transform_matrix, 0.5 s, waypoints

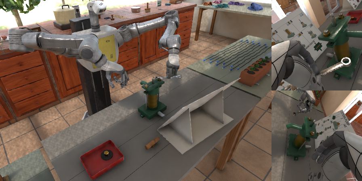R 609 -223 265, 0 0 -100, 51 86 0, 30, tips 15 28 134, 25 74 135, 7 74 135, -11 43 71. L 634 146 167, -6 -20 -98, -80 59 -7, 0, tips 18 -38 122, 20 -61 123, 7 -48 68, -11 -46 61. Base. Camera 1269 -652 765, -63 53 -57, 65 76 -3
right matrix: -0.860 0.510 0.001 0.609 0.510 0.860 0.001 -0.223 0.000 0.001 -1.000 0.265; gripper: 0.030; thumb: 0.015 0.028 0.134; index: 0.025 0.074 0.135; middle: 0.007 0.074 0.135; ring: -0.011 0.043 0.071
left matrix: -0.592 -0.804 -0.059 0.634 -0.783 0.591 -0.195 0.146 0.191 -0.070 -0.979 0.167; gripper: 0.000; thumb: 0.018 -0.038 0.122; index: 0.020 -0.061 0.123; middle: 0.007 -0.048 0.068; ring: -0.011 -0.046 0.061
base: 0.000 0.000 0.000

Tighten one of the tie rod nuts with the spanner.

right matrix: -0.860 0.510 0.001 0.609 0.510 0.860 0.001 -0.224 0.000 0.001 -1.000 0.265; gripper: 0.029; index: 0.025 0.073 0.136
left matrix: -0.690 -0.722 -0.055 0.607 -0.698 0.683 -0.214 0.022 0.192 -0.110 -0.975 0.249; thumb: 0.018 -0.044 0.120; index: 0.020 -0.055 0.120
